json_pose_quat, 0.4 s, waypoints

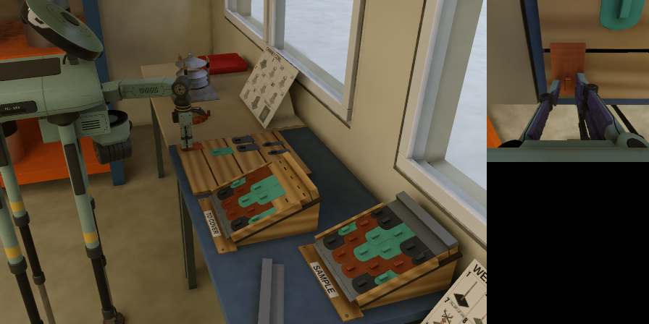R 530 221 29, 0 0 -100, -6 -100 0, 26. Base. Camera 169 -1491 942, 29 81 -50, 94 -34 0
{"arm": {"position": [0.530, 0.221, 0.029], "rotation": [0.001, -1.000, 0.028, 0.001], "gripper": 0.026}, "base": [0.000, 0.000, 0.000]}

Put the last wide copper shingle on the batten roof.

{"arm": {"position": [0.530, 0.221, 0.021], "rotation": [0.001, -1.000, 0.028, 0.000]}}
